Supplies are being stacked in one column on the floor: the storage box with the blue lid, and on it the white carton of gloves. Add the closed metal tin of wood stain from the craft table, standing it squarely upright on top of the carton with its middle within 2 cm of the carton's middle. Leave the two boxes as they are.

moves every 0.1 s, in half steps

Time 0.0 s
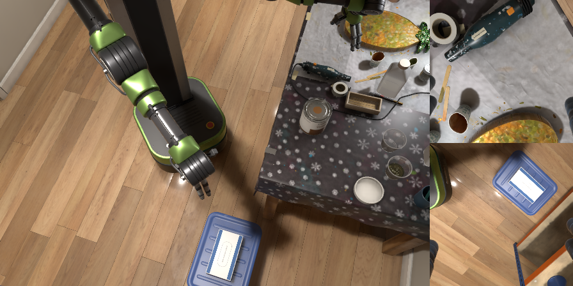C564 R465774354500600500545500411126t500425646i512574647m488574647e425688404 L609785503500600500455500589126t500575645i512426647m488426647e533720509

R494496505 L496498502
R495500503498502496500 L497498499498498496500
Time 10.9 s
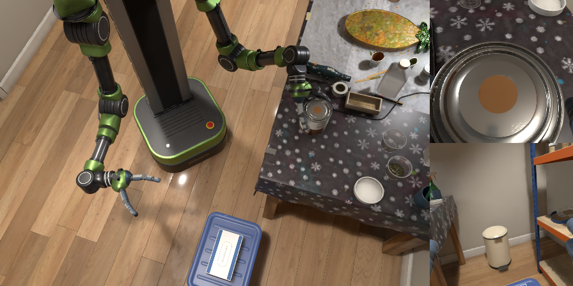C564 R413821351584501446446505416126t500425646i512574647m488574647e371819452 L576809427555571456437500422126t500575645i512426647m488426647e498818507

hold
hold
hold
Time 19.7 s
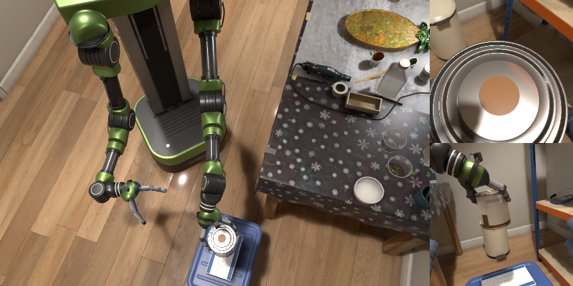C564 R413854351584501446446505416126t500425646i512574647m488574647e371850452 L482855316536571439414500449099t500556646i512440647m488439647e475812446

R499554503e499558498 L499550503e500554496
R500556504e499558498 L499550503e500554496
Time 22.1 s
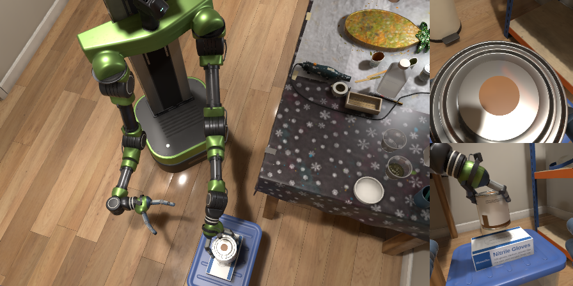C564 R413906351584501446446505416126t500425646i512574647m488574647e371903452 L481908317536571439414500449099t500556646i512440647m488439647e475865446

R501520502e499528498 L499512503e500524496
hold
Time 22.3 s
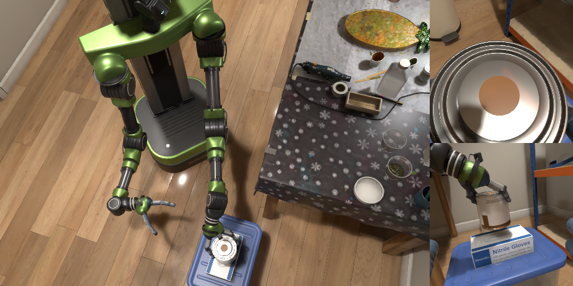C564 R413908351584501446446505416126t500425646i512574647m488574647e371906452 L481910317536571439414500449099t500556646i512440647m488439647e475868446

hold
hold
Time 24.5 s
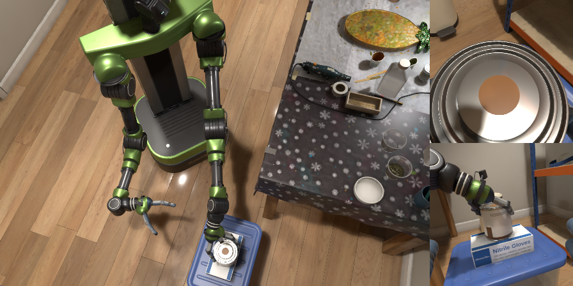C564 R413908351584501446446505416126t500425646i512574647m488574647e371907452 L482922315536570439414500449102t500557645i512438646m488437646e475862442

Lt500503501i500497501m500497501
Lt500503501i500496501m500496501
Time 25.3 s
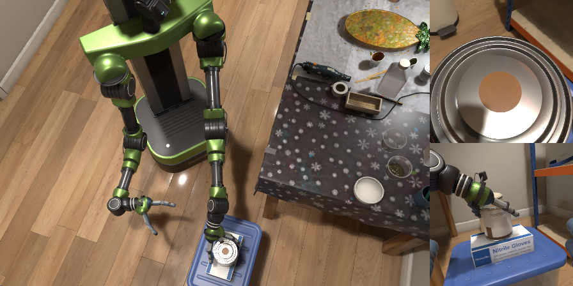C564 R413908351584501446446505416126t500425646i512574647m488574647e371907452 L482923315536571439414501449126t500575645i512426646m488426647e475862442

L492450515
L484416527
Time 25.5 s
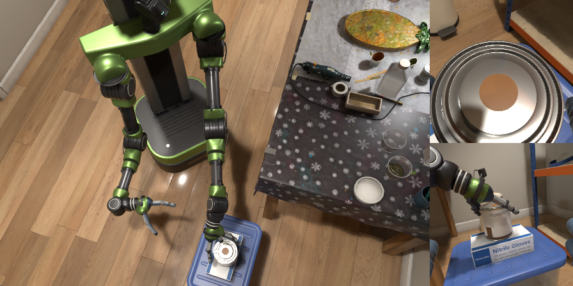C564 R413908351584501446446505416126t500425646i512574647m488574647e371907452 L481920316536571439414501449126t500575645i512426646m488426647e475864443

L476388542
L471372556
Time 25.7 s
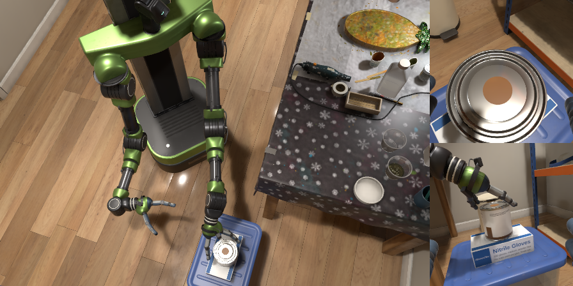C564 R413908351584501446446505416126t500425646i512574647m488574647e371907452 L479911319536571439414500450126t500575645i512426646m488426647e474870447

L467368565
L469384561
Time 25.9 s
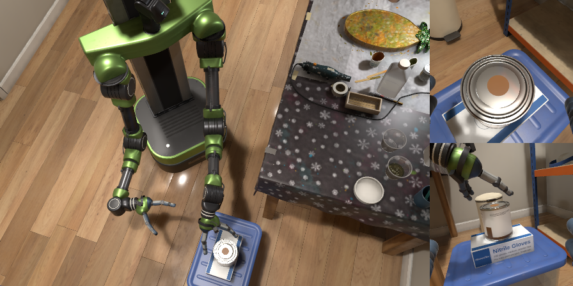C564 R413908351584501446446505416126t500425646i512574647m488574647e371907452 L477902324536571439414500450126t500575645i512426646m488426647e473875451

L474408552
L483440535
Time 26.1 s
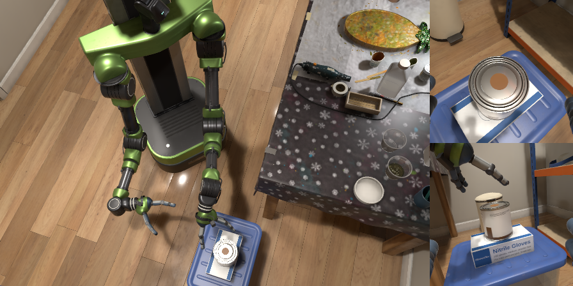C564 R413908351584501446446505416126t500425646i512574647m488574647e371907452 L475895328536571439414501449126t500575645i512426646m488426647e472878453

hold
hold
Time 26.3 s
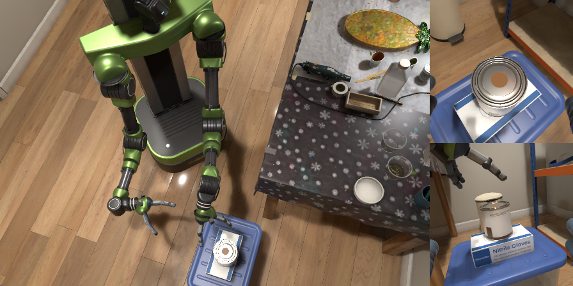C564 R413908351584501446446505416126t500425646i512574647m488574647e371907452 L474892329536571439414501449126t500575645i512426646m488426647e472879454

hold
hold
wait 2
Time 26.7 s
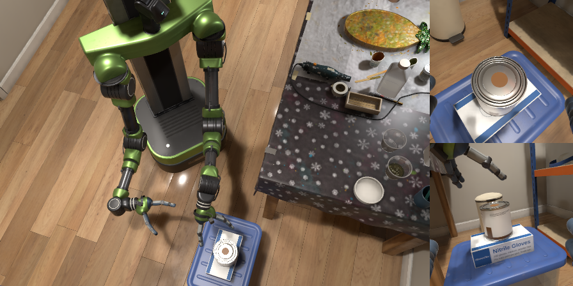C564 R413908351584501446446505416126t500425646i512574647m488574647e371907452 L474892329536571439414501449126t500575645i512426646m488426647e471879454

hold
L500500500
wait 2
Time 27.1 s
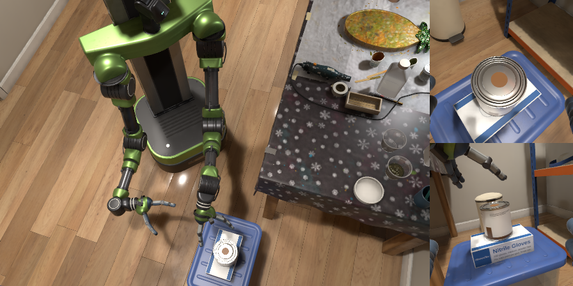C564 R413908351584501446446505416126t500425646i512574647m488574647e371907452 L474892329536571439414501449126t500575645i512426646m488426647e471879454

L500498500
hold
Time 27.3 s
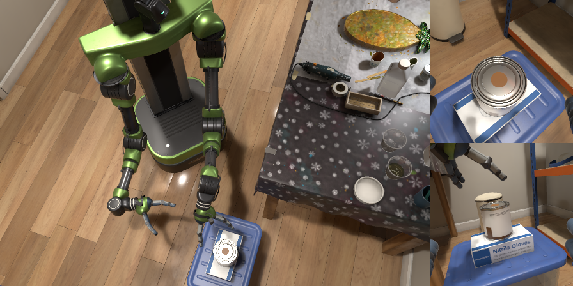C564 R413908351584501446446505416126t500425646i512574647m488574647e371907452 L474892329536571439414501449126t500575645i512426646m488426647e471879454

hold
hold
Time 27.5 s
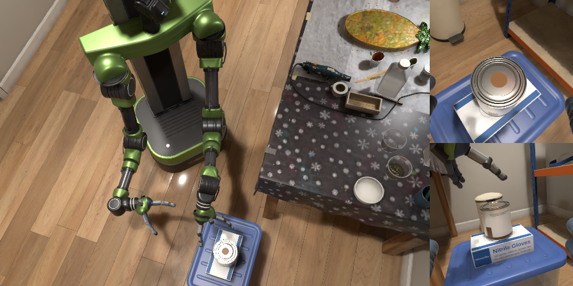C564 R413908351584501446446505416126t500425646i512574647m488574647e371907452 L474892329536571439414501449126t500575645i512426646m488426647e471879454

hold
hold
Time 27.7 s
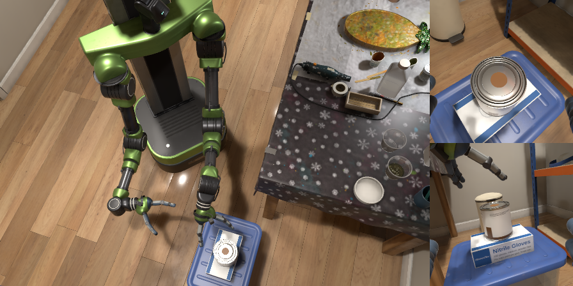C564 R413908351584501446446505416126t500425646i512574647m488574647e371907452 L474892329536571439414501449126t500575645i512426646m488426647e471879454

done
